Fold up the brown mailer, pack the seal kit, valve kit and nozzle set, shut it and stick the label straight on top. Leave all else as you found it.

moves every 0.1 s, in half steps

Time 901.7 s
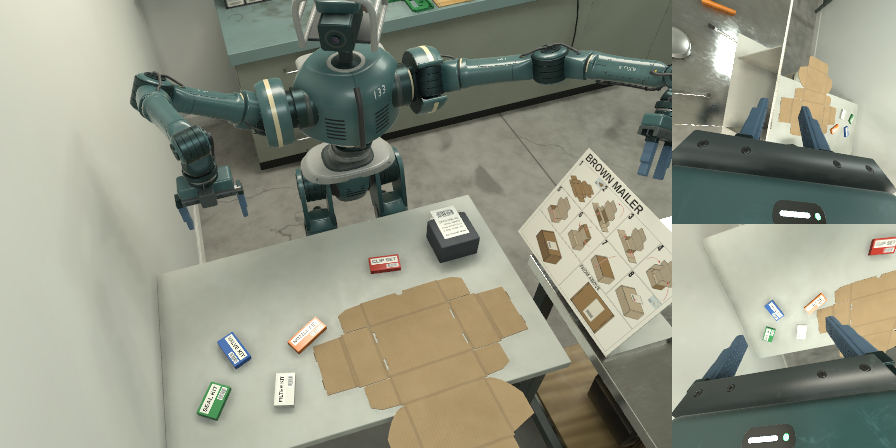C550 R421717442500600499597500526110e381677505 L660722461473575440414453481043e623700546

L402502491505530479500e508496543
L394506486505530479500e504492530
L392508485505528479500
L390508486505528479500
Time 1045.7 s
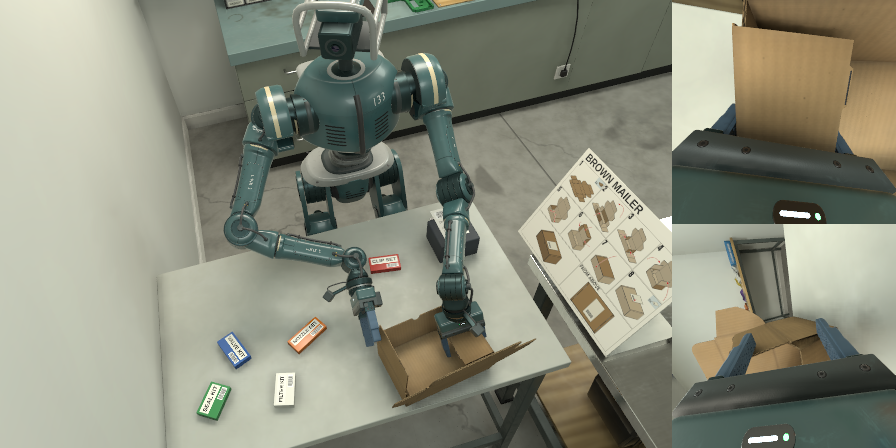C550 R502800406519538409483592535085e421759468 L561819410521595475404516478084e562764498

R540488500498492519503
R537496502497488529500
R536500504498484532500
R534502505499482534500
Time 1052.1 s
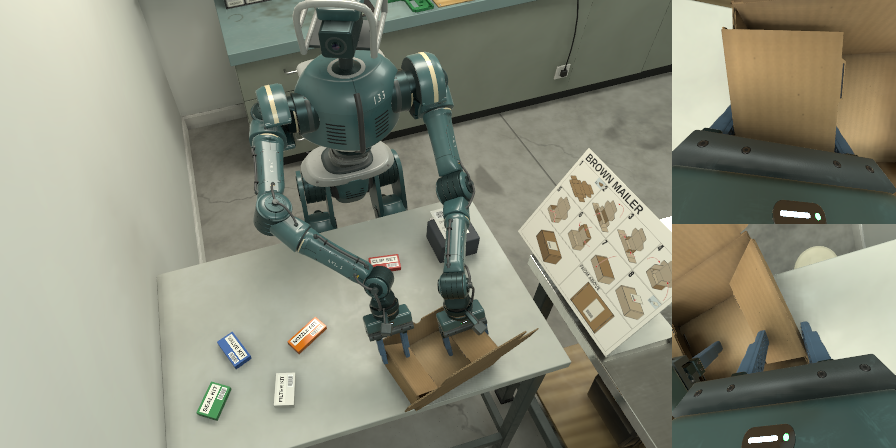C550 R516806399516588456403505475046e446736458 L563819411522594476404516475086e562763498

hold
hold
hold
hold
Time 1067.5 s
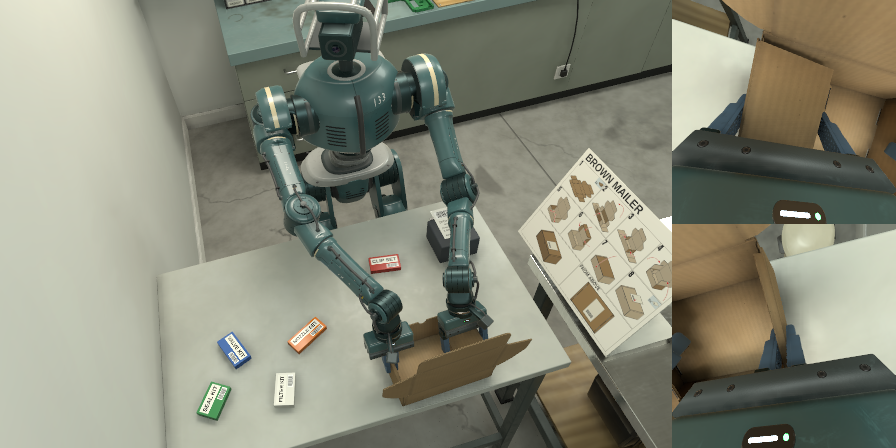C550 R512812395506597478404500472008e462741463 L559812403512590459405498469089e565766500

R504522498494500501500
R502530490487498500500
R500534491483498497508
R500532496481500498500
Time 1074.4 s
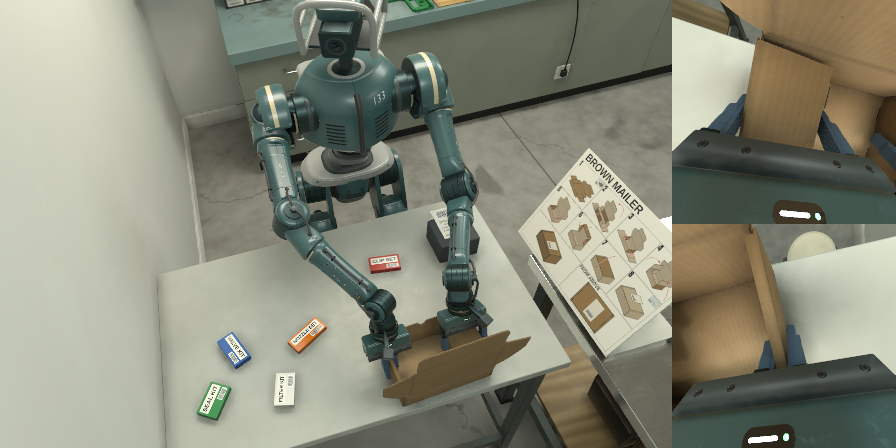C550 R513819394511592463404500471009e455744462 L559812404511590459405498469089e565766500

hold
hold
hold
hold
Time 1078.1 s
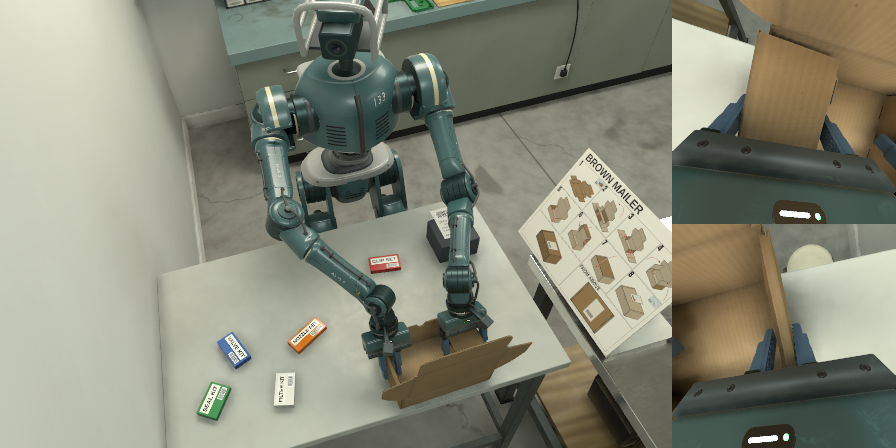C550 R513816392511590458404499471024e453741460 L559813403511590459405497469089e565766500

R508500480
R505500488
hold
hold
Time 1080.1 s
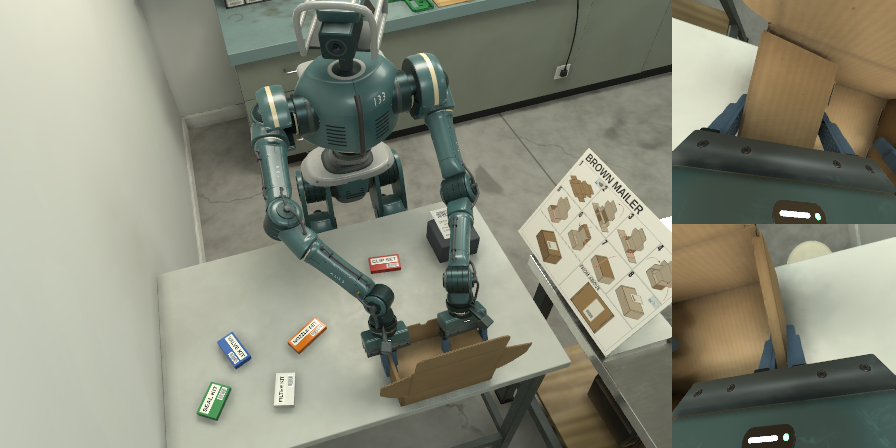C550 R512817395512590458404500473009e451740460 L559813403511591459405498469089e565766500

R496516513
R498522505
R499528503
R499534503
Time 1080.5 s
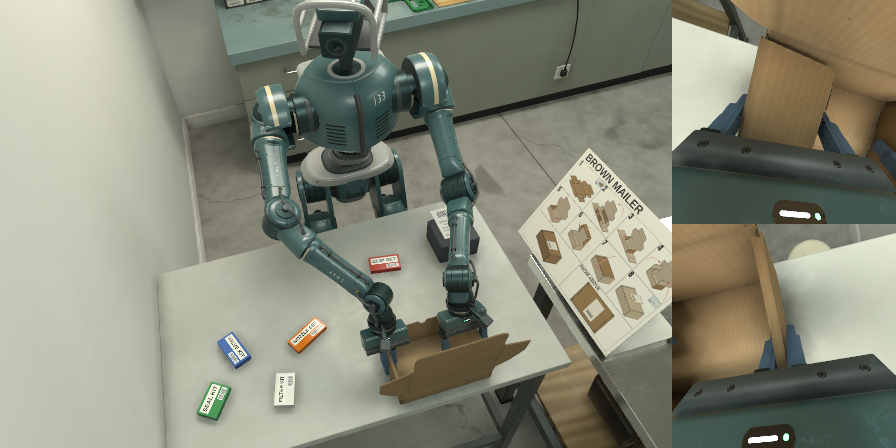C550 R512817396512590458404500473009e450740460 L559812404511590459405498469089e565766500

hold
hold
L498494496496502511510
L499482498493504521500
L501472497490506530500
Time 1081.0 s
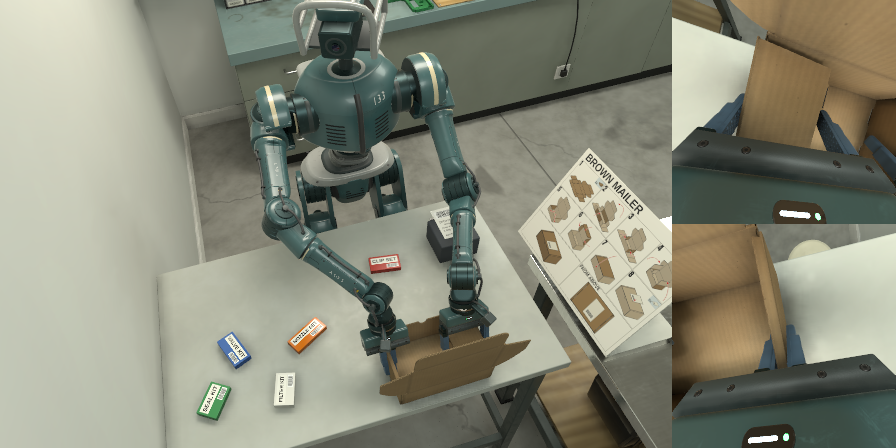C550 R512817396512590458404500473009e450741460 L559811404506590457405492470094e567767502

L503472496489506532500
L500474496490504530500
L503478496494504523465
L511492499497504508500
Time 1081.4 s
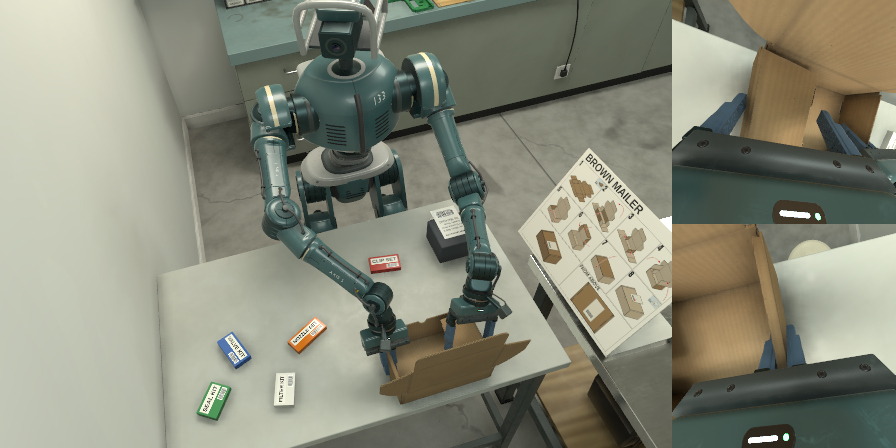C550 R512817396512590458404500473009e450741460 L559804404484585451408468475097e572769505

L521512503503502492460
L520530504506500477464
L514542502511500468461
L511542499511500465500
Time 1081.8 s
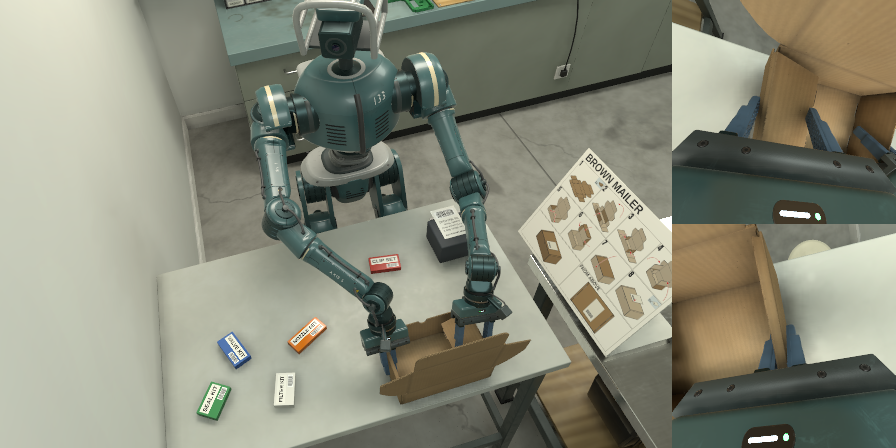C550 R512817396512590458404500473009e450741460 L563809405496588454405482475061e572769504

L513534500510500466464
L515530499503500476500
L517530498496500488490
L516524496496500497490
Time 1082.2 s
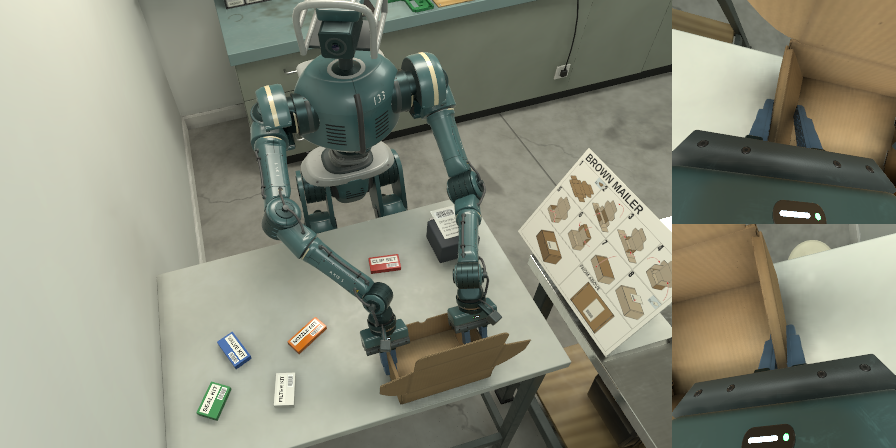C550 R512817396512590458404500473009e450741460 L567814405512589455403501475026e571769504

L514518497498500501474
L514506497
L511504499
L505502497503500501500
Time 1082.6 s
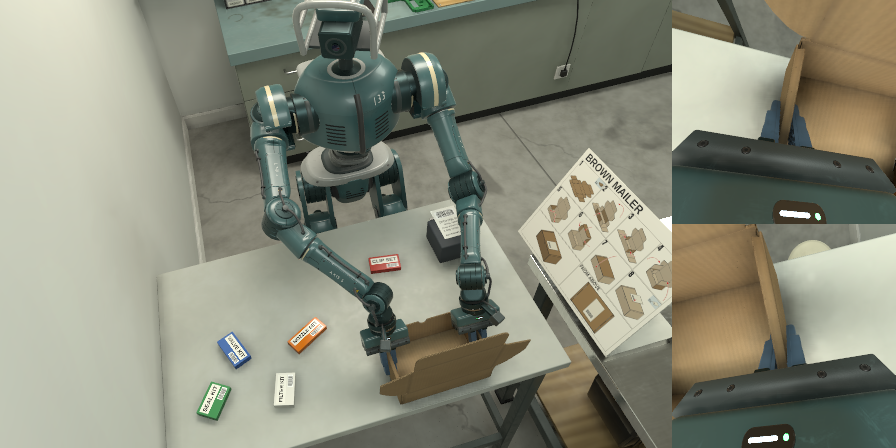C550 R512817396512590458404500473009e450741460 L569815405512588454403500474009e572770505

L501502497505500502500
L499502498509500504500
L499502498512502505500
L500502500514502506500
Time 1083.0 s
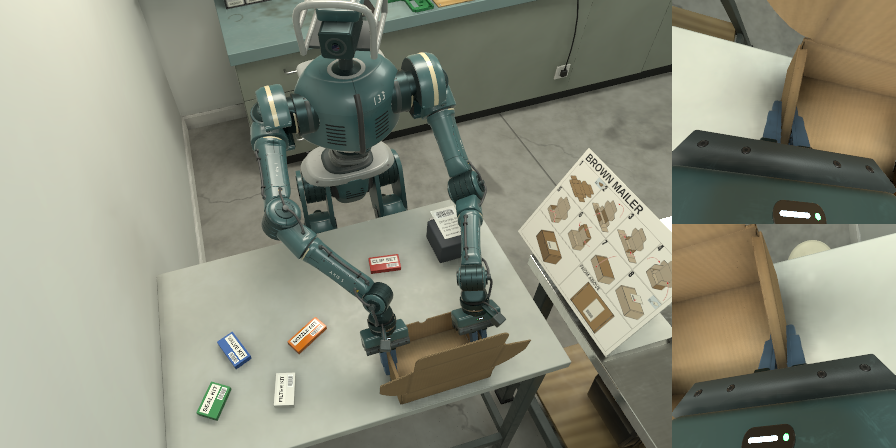C550 R512817396512590458404500473009e450741460 L569816405512589457403501474009e571768503

L498502501517502507500
L499500503519500506500
L497500504520502508500
L497500504520502508500
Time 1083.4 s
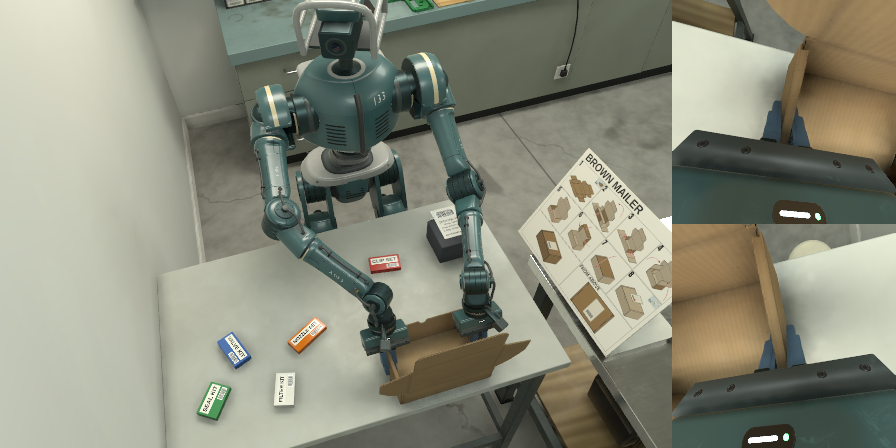C550 R512817396512590458404500473009e450741460 L569816406510593466403501474009e569763499

L497500504520502508500
L497500504517502507500
L497500504514502506500
hold
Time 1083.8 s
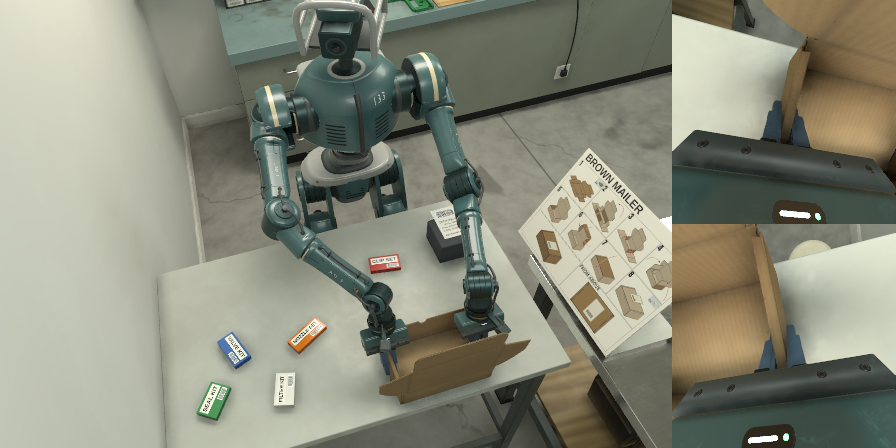C550 R512817396512590458404501473009e450741460 L569815406508596474403501474009e566757495

hold
hold
R497534504500498504508 L498504496499500503508
L499508494491500500500
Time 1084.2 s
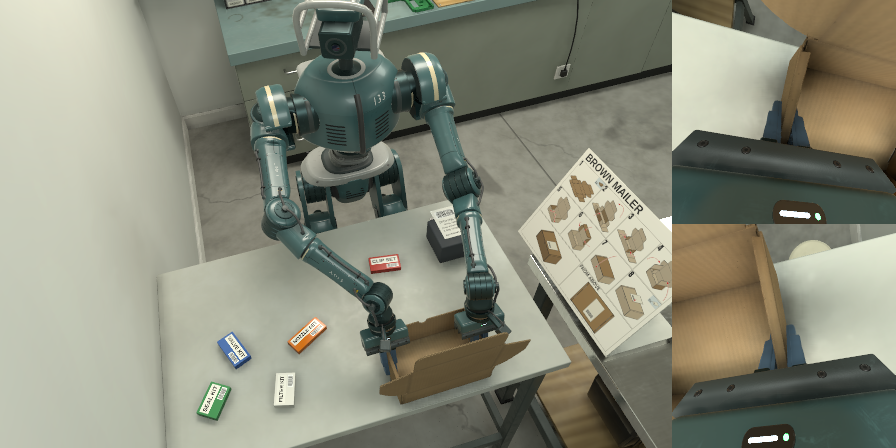C550 R512818396512590458404500473009e450741460 L569816407508596475403501474009e565757495

L502512490486500498500
L502518490482500496500
R498526501 L504524489484500495500
R499520503 L503530492486500498500
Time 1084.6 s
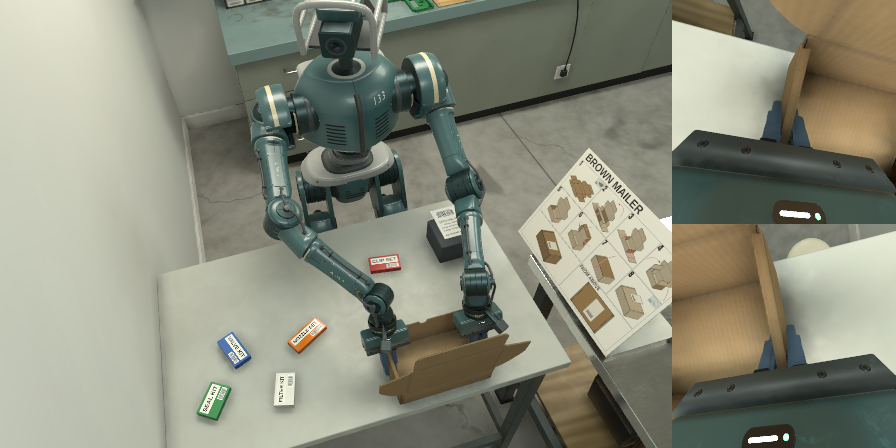C550 R512818396511590459404500473009e451741460 L569816406510593465403501474009e568764500

R499516503 L504534494488500499500
R498512501 L503536496492500497500
R500510500 L501542497
L502548499496498500500
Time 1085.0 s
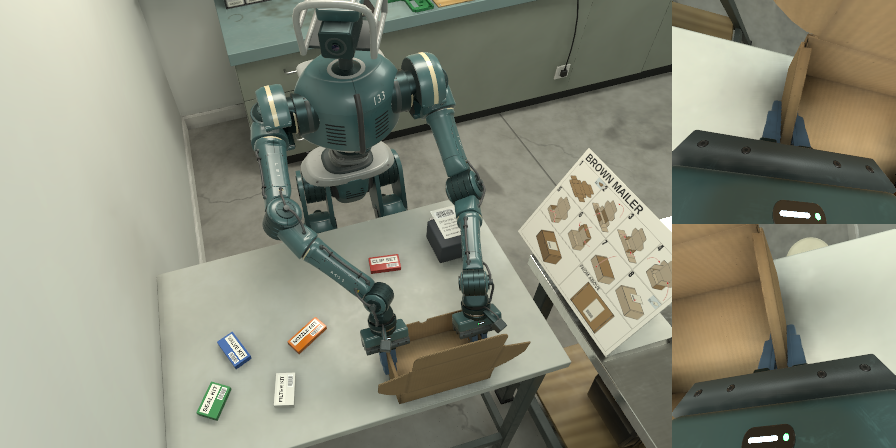C550 R512818396511590459404499473009e451741460 L569818405511591460403500475009e569766501

L502556499
L504564500
L504570500
L504576500
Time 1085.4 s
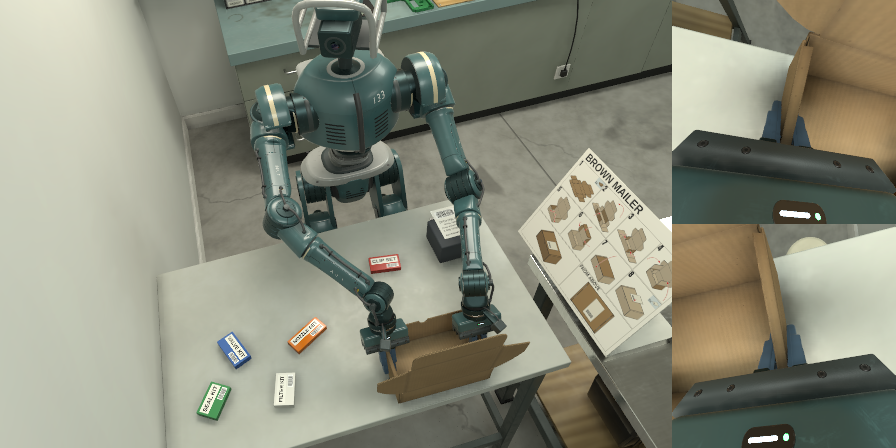C550 R511818397510590459404499474010e451741460 L568818404510591460403500476010e568765500

R502508495501500502500 L502508495501500502500
L504510494503500501500
L502510490496500500500
R500508500500498500500
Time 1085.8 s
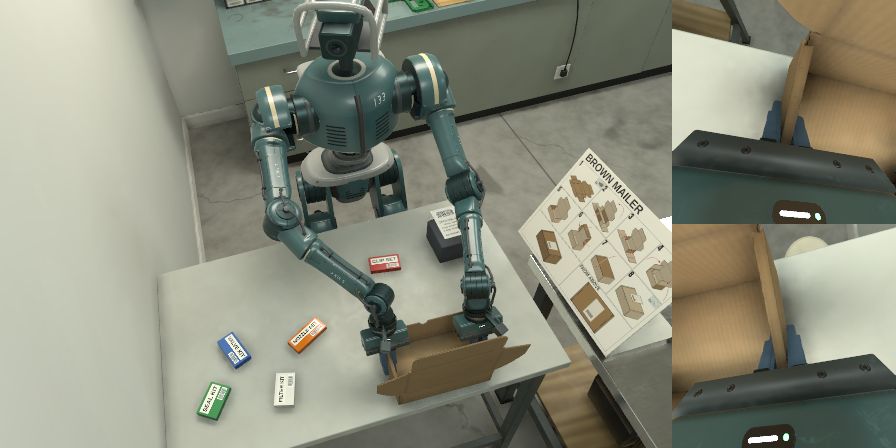C550 R512818396510591459403499475010e451741460 L569818404509592463403500477009e568764499

hold
hold
R499508507 L499512507
R496508520 L496512518
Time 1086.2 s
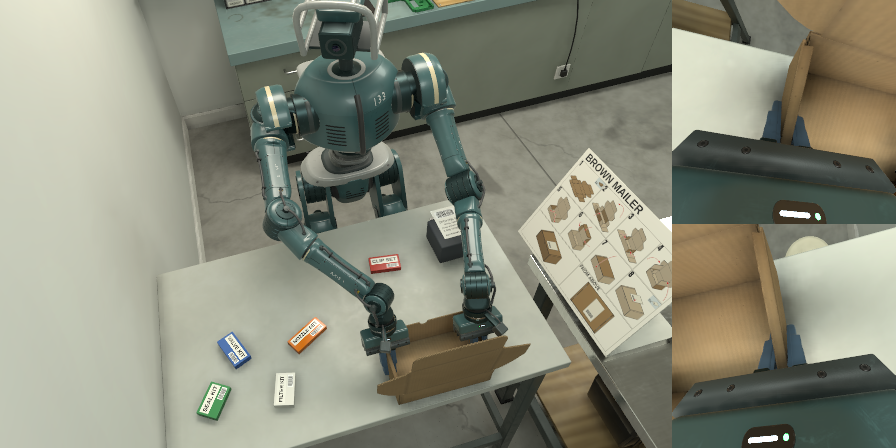C550 R512818396510591459403499474009e450741460 L568818404509592462403500476009e568764500

R492508533 L493512530
R490508538 L492512538
R491508540 L493514539
R491508540 L493514539
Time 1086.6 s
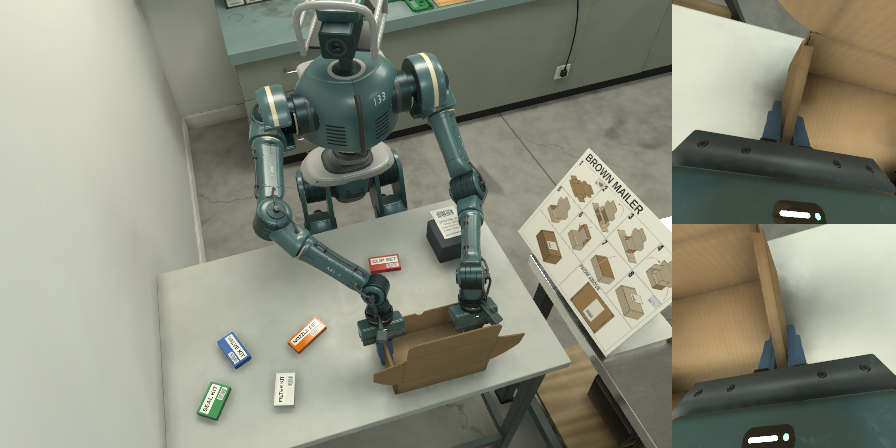C550 R510818403510591459403499475009e444739459 L567818411509592462403500476009e573771506

R490508538 L492514538
R493508535 L494514532
R495508525 L496514522
L499514512
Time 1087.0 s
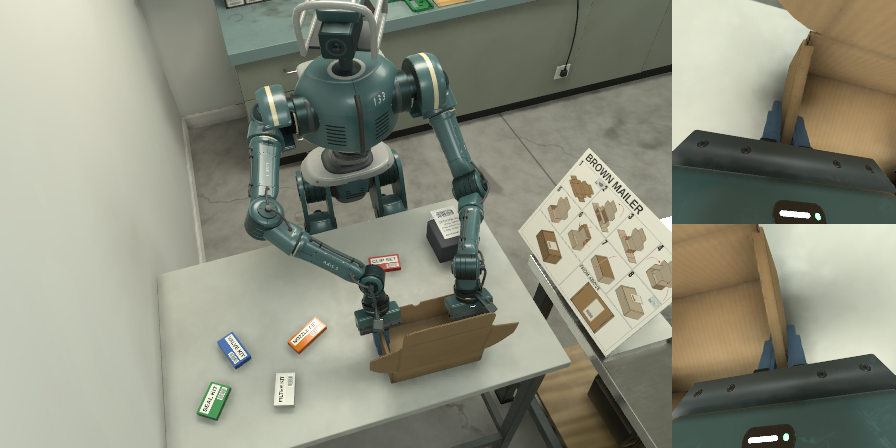C550 R508818410510591459403499475009e440737458 L565818418509592462403500477009e576776512

hold
hold
R501508502500498500540
R501508502500498500540
R501508502500498500540
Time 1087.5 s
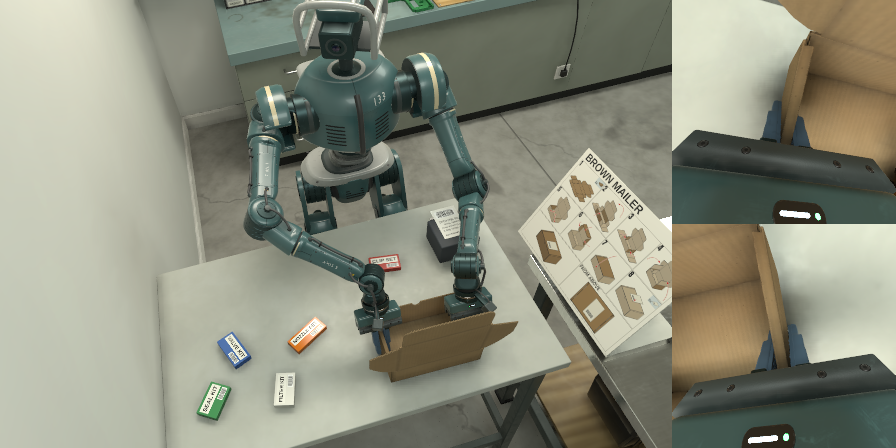C550 R508818411510591460403500474018e440737458 L565818418509592462403500477009e576776512

R500508500498498501540
R499508498498500501540 L503514501
R499508498498500501540
R499508498498500501540
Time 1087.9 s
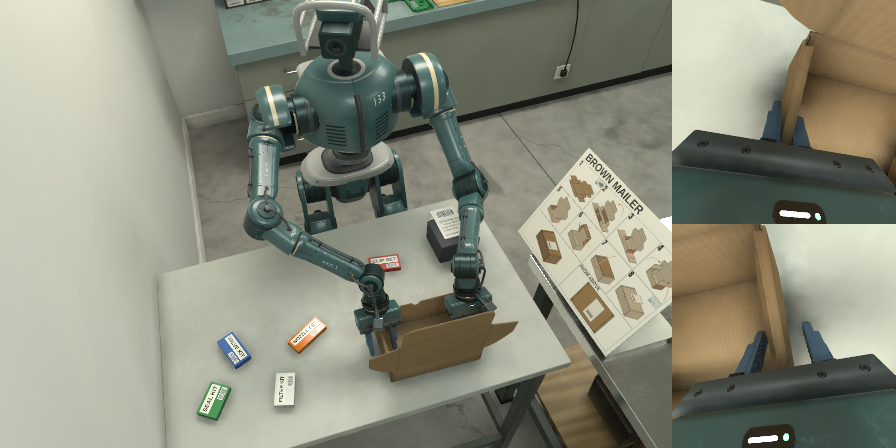C550 R508818411511591460404500474054e440737458 L565818418509592462403500477009e576776512

R499508498498500501540
R499508498498500501537
hold
hold
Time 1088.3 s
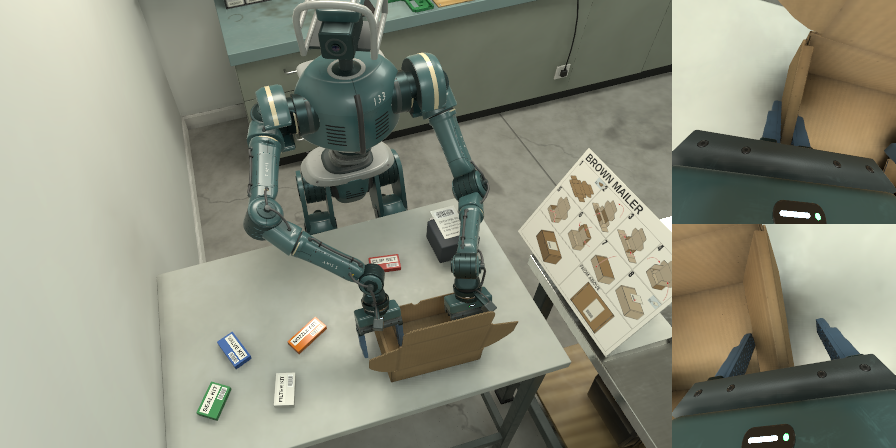C550 R508818411511591460404499474090e440737458 L565818418509592462403500477009e576776512

hold
hold
hold
R499502498
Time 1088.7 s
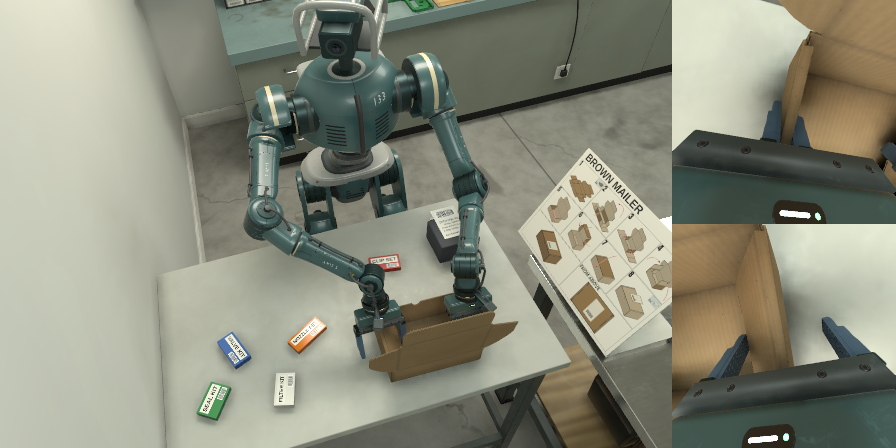C550 R508818411511591460404499474100e440737458 L565818418509592462403500477009e576776512

R499482498
R499454498498502501500e489466496
R496430502500504500500e484456495
R494422505502508499500e482450496
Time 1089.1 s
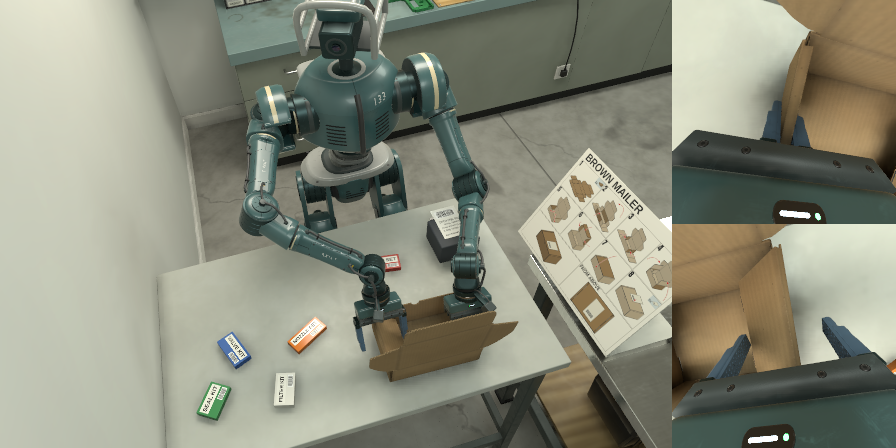C550 R508808412510591460403500475100e438732458 L564818418508592462403499476009e576776512

R492422506504516498500
R500428509505522497497
R504444507507530496500
R504462503509536495496
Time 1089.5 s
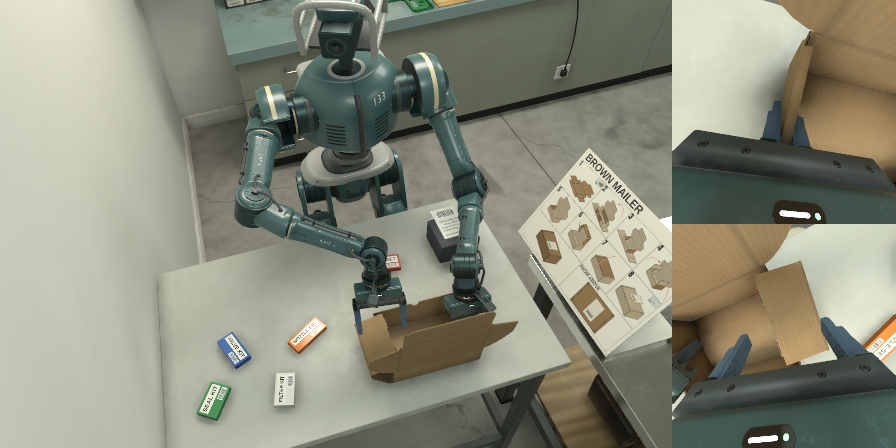C550 R508794414505592462400503493095e436724457 L564818418509592462403500476009e575776512

R504474500511538495500
R505480502511536495497
R505484502508536494500
R505488502508538494500
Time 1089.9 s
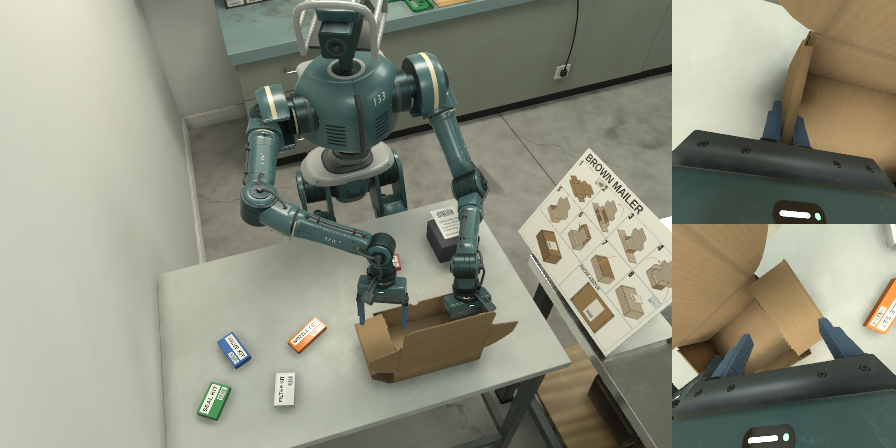C550 R509789414500595468402507521092e440723457 L564818418509592462403500476009e576776512

R506494504511538495500
R506500504511536495495
R508502503508536494500
R507500501508538494500e521498501 Le502508508
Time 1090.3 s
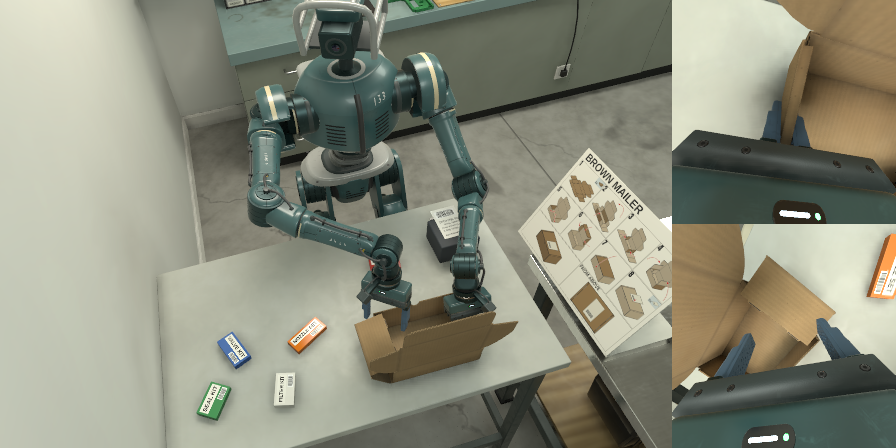C550 R510789415496597476412509548087e444724457 L564818418509592462403500476009e576776512

R509502500511536495500
R510502497509536495495
R510502497508536494500
R513502498510536493500
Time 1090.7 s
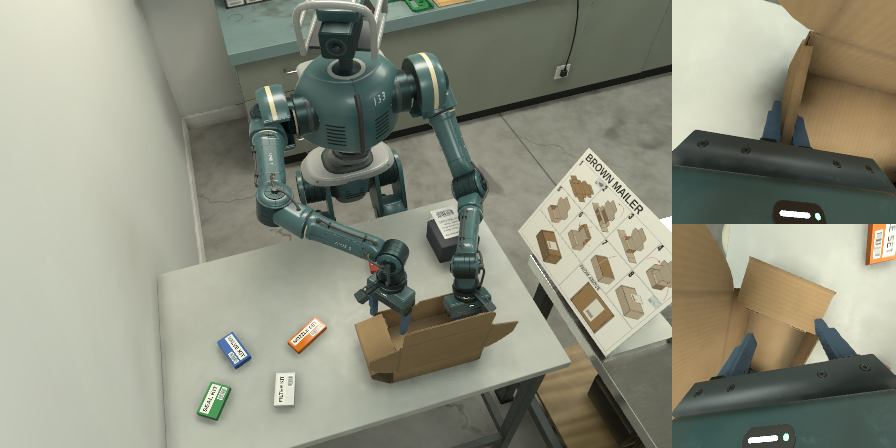C550 R512789415495598483426508567082e449725458 L564818418509592462403500476009e575776512

R512504496511538495500
R513504495509538495496
R513502495508536494500
R513502495508536494500
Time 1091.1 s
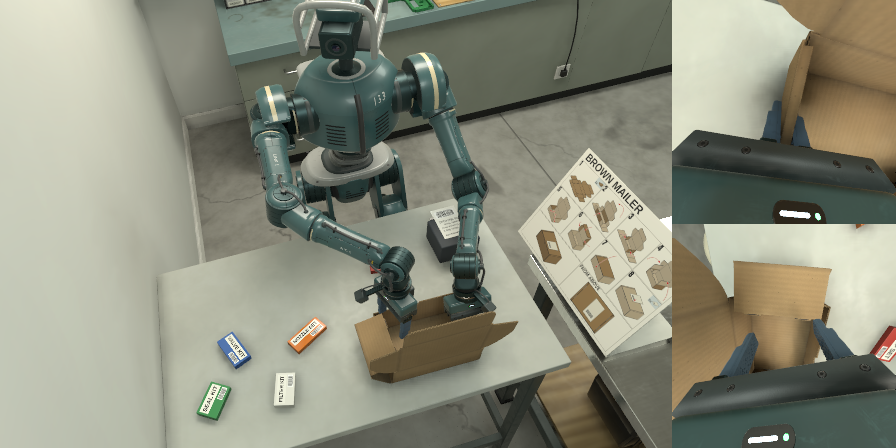C550 R514789414496600491448505585078e454727459 L564818418509592462403500476009e575776512

R512504496508536494500
R514504497509534495496
R512504496509530495500
R510502497506524495500
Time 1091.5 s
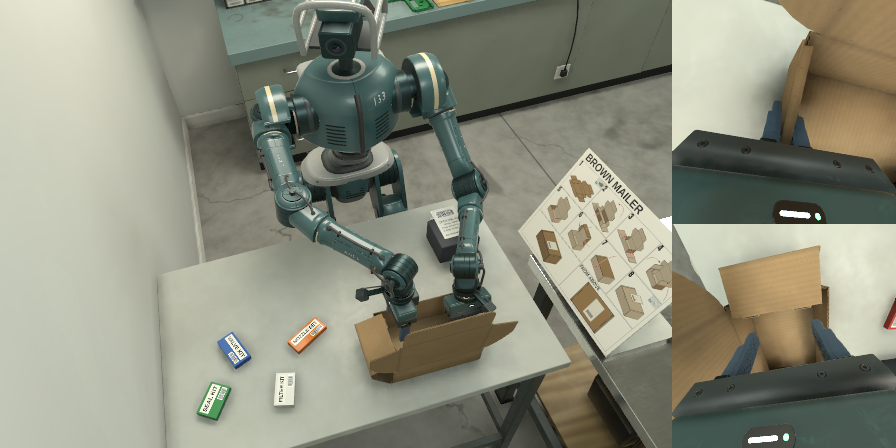C550 R517790413499600499474500596074e459729460 L564818418509592462403500476009e575776512

R505502497
hold
R502500499500500500500
hold
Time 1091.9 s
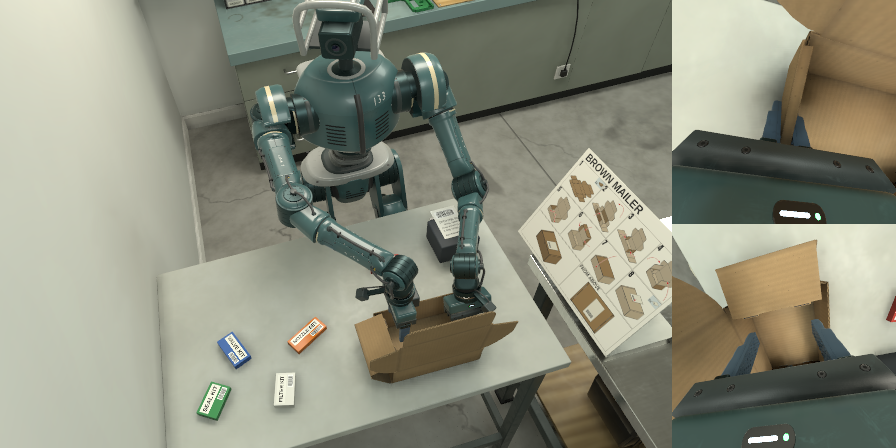C550 R518790413500600500477500597074e460729460 L564818418509592462403500476009e575776512

R499504498500500500508
R502514495
R504528494
R505536493
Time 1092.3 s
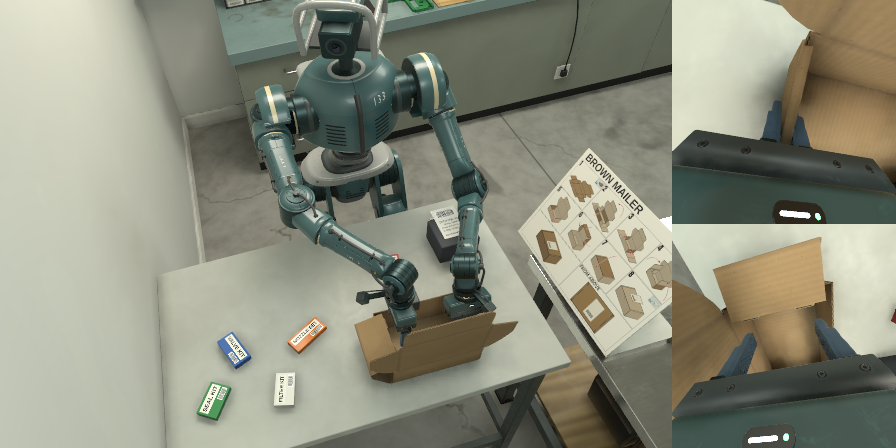C550 R518793413500600500477500597082e461731461 L564818418509592462403500476009e575776512

R503540492500498500500
R499542494
R493536495e501510502
R479522493
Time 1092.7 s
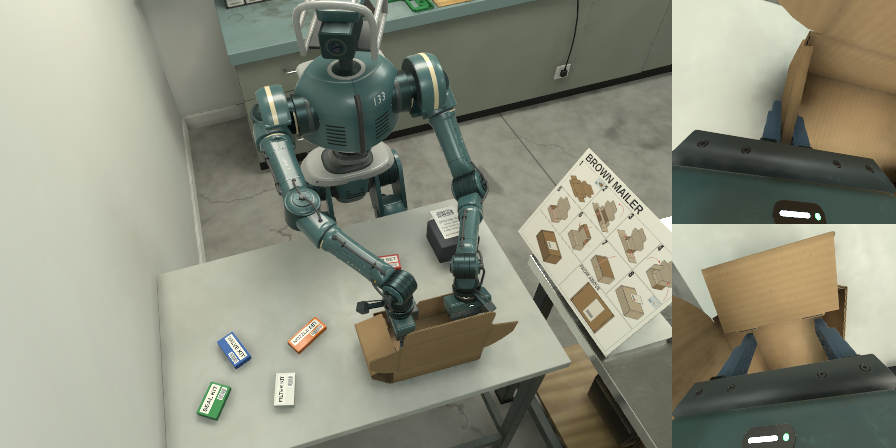C550 R517801412500600500476500597082e464735462 L564818418509592462403500476009e575776512

R465506489
R458500488
R461500489
R469500491
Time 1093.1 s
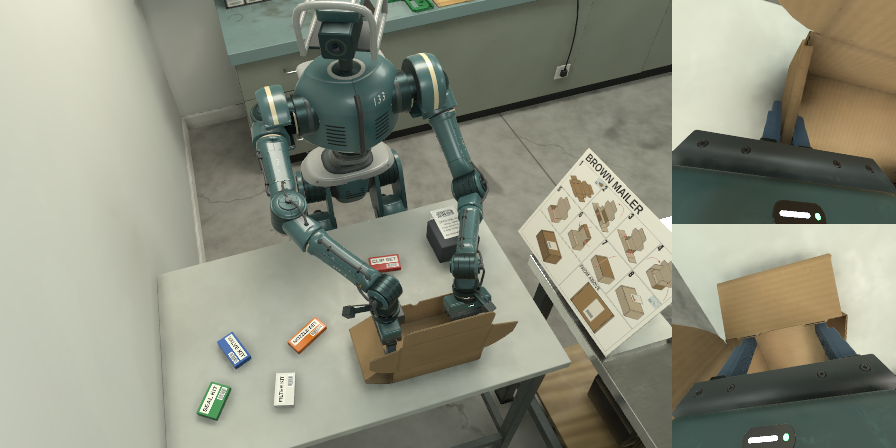C550 R508801409500600500476500597082e455734460 L564818418509592462403500476009e575776512

R477500494
R487500496
hold
hold
hold
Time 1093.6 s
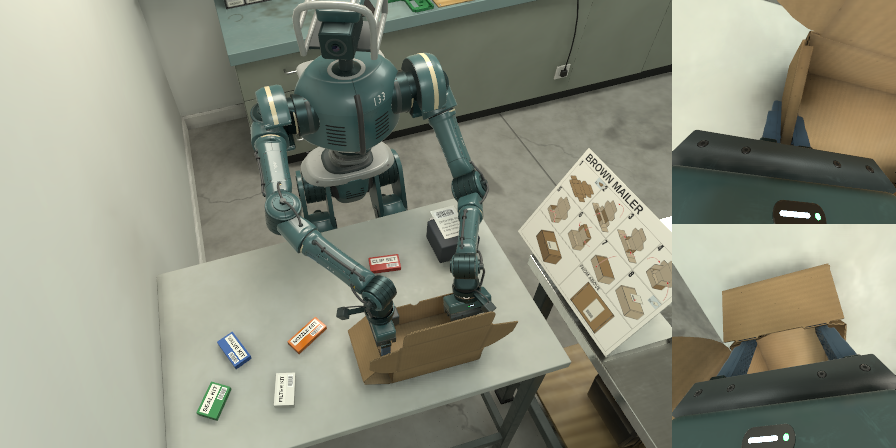C550 R506801408500600500476500597082e452734459 L564818418509592462403500476009e575776512

hold
R500502500
hold
R502502499
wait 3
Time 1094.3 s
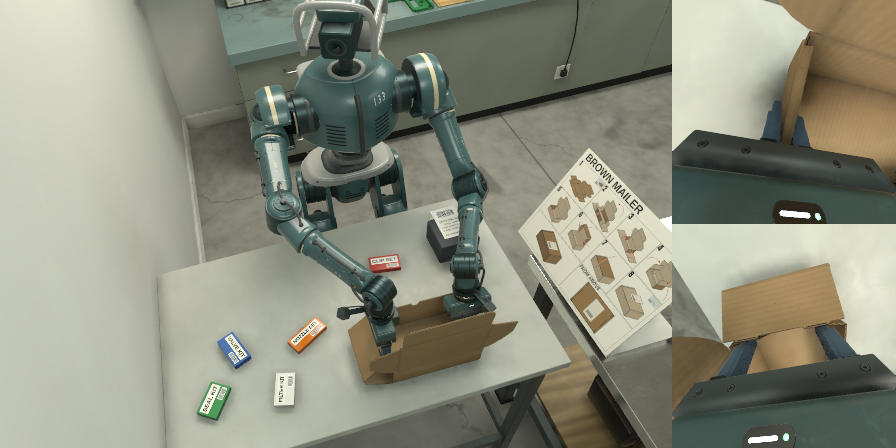C550 R506801408500600500476500597082e452734459 L564818418509592462403500476009e575776512

R497506499
R495512498
R496516497
R499516498
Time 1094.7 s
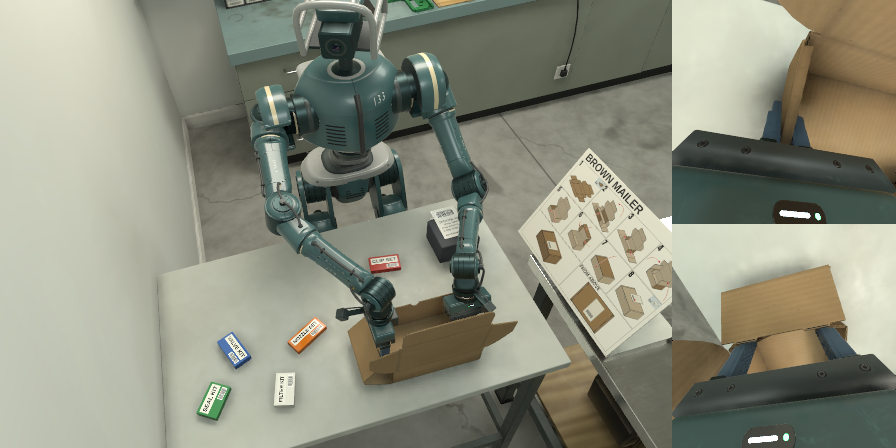C550 R505803408500600500476500597082e452735459 L564818418510592462403500476009e575776512

R499520498
R499524498501500502495
R499526498
R499528498501500502489
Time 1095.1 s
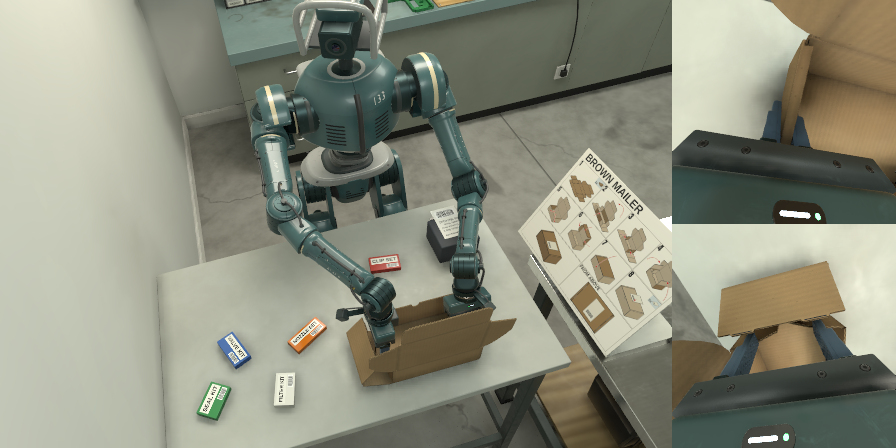C550 R505803408500600500476500597073e453735459 L564818418510592462403500476009e575776512

hold
R499524498
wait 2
L504520500
L504528500
L506536499
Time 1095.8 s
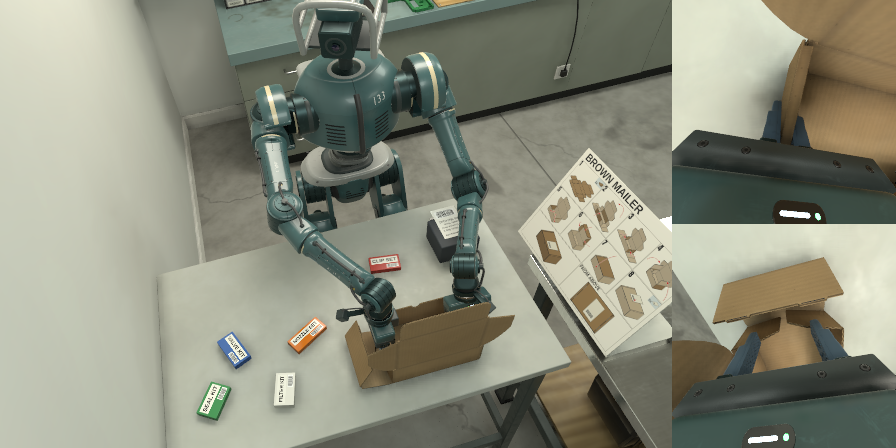C550 R505803408500600500476500597070e453736459 L564818418510592462403500476009e575776511

L507542501
L507548501497500499508
L507554501
L507560501
